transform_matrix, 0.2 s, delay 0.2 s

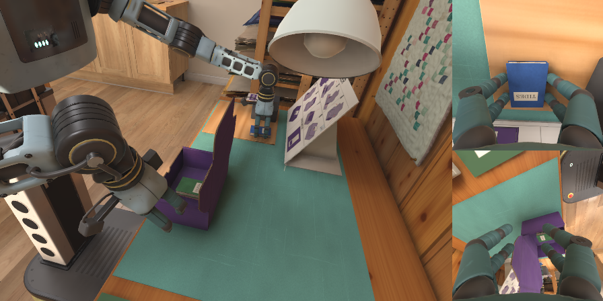R 439 -216 880, 14 35 -93, -94 35 0, 45, tips 18 -31 131, 19 31 131, -19 31 131, -19 -31 131. L 579 387 726, 3 1 -100, -6 100 1, 57, tips 18 36 131, 19 -38 131, -19 -37 131, -19 36 131. Base. Camera 601 -494 1246, -14 79 -59, 97 22 7
right matrix: -0.324 -0.936 0.137 0.439 -0.867 0.352 0.352 -0.216 -0.378 -0.005 -0.926 0.880; gripper: 0.045; thumb: 0.018 -0.031 0.131; index: 0.019 0.031 0.131; middle: -0.019 0.031 0.131; ring: -0.019 -0.031 0.131
left matrix: -0.998 -0.065 0.028 0.579 -0.064 0.998 0.008 0.387 -0.029 0.006 -1.000 0.726; gripper: 0.057; thumb: 0.018 0.036 0.131; index: 0.019 -0.038 0.131; middle: -0.019 -0.037 0.131; ring: -0.019 0.036 0.131
base: 0.000 0.000 0.000

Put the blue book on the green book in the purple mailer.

right matrix: -0.324 -0.936 0.136 0.439 -0.867 0.352 0.352 -0.216 -0.378 -0.004 -0.926 0.880; ring: -0.019 -0.032 0.131
left matrix: -0.997 -0.065 0.030 0.579 -0.065 0.998 0.011 0.388 -0.031 0.009 -0.999 0.724; gripper: 0.038; thumb: 0.018 0.021 0.129; index: 0.019 -0.016 0.127; middle: -0.019 -0.013 0.126; ring: -0.019 0.014 0.127
